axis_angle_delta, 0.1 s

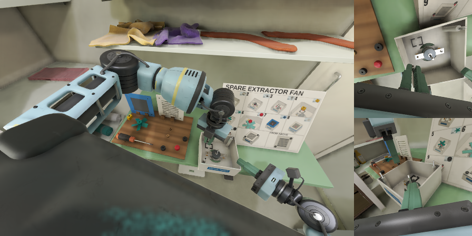R 388 -125 950, 47 85 -25, 87 -49 0, 0. L 412 19 977, -2 0 -100, -23 -97 1, 8. Base. Camera 115 32 1418, 61 27 -74, 41 -91 0

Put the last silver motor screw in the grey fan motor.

right position: 0.0 -0.1 -0.2; rotation: -0.84 0.51 -0.20 0.4
left position: -0.1 -1.4 -2.7; rotation: -0.30 -0.15 0.94 1.6; gripper: 0.0
base: 0.0 0.0 0.0
